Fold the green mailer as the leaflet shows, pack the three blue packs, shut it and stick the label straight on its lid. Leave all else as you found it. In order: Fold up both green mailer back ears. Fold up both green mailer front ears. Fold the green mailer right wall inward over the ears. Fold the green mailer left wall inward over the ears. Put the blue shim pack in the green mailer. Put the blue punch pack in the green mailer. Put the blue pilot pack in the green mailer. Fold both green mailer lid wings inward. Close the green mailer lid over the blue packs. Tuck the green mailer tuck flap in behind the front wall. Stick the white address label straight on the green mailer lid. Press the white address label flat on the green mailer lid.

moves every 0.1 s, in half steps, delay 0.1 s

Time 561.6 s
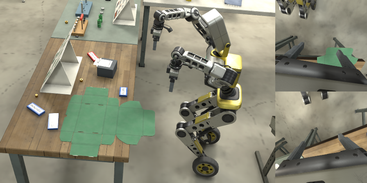C540 R550787721500600500477500403110e609746760 L569788615500600500478500403110e634748589

hold
R500496500 L500496500
R500486500e500486500 L500486500e500486500
R500470500e500468500 L500472500e500470500
R500458500e500458500 L500458500e500458500
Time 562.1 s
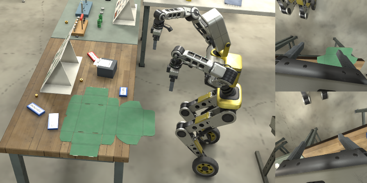C540 R550784721500600500477500403110e609743760 L569784615500600501478500403110e634744589

R500448500e499458497 L500448500e499454502
R500450500e499458497 L500448500e501454503
R500456500e501458498 L500456500e500458500
R500460500e500458500 L500460500e500460500
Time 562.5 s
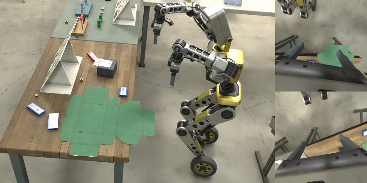C540 R550774721500600500477500403110e609734759 L569774615500600501478500403110e634735590

R500460500e500458500 L500460500e500460500
R500460500e500460500 L500460500e500458500
R500458500e500460500 L500460500e500458500
R500458500e500458500 L500458500e500458500
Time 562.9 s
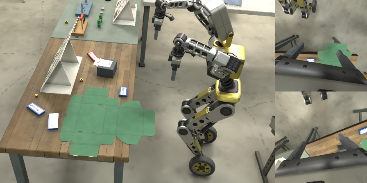C540 R550765721500600500477500403110e609725759 L569765615500600501478500403110e634726590

R500460500e500458500 L500458500e500458500
R500460500e500458500 L500460500e500460500
R500466500e501460503 L500466500e499462497
R500478500e499466504 L500478500e501470496
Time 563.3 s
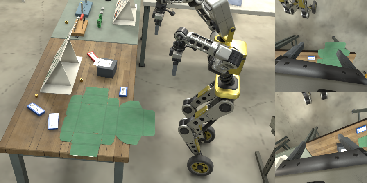C540 R550756721500600500477500403110e609716759 L569756615500600500478500403110e634717590

Re499482504
hold
hold
hold
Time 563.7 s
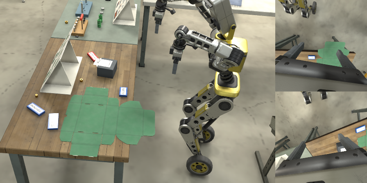C540 R550756721500600500477500403110e609714760 L569756615500600501478500403110e634715589

hold
R500498500
L498502499
L494506498502500504500
L489510498504500505500
L485516497505502506500
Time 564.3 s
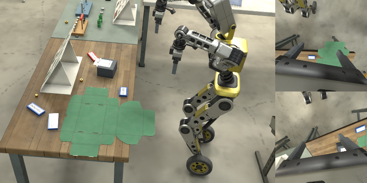C540 R550755721500600500477500403110e609714760 L568756615498600502478501403110e634717588

L481522496508502510500
L475526498510502514500
L470530501511502515500
L465534505512504518500
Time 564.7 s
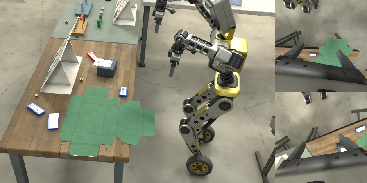C540 R550755721500600500477500403110e609714760 L563761614490599508476505403110e634722584

L460538509515506520500
L455540516516508523500e496546473
L453542523519508525500
L449540536520510528500
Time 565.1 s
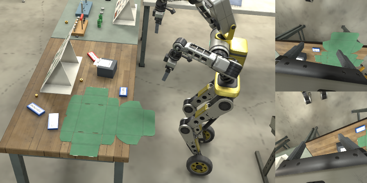C540 R550755721500600500477500403110e609714760 L553771618474594522469513406110e632732578

L446538548522514532500
L446534562524516533500e475570476
L447526578525518534500e467574480
L452516595527520538500e463574487
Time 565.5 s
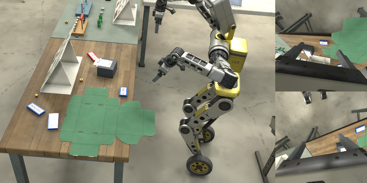C540 R550755721500600500477500403110e609714760 L543777629459583538457519412110e627747573

R500500500 L458502614531524540500e457576492
L467486630534528543500e447576500
L481470642536532546500
L496450652538534555500e438570516
